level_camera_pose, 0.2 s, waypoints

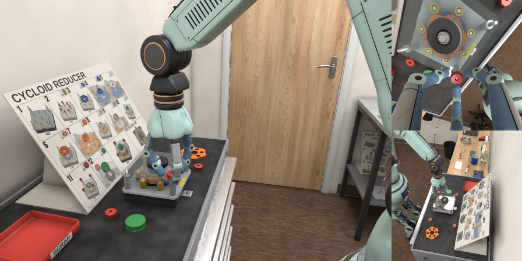R -52 328 576, 1 100 -1, 97 -1 -23, 35, tips 0 -25 147, 22 13 147, -22 13 146. Base. Camera 1380, 0 37 93, 100 0 0
R487582394501600499597499477035t500500500i500500500m500500500 B500500500

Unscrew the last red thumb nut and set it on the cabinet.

R487582394501600499597499477024t500507500i495497500m504498500
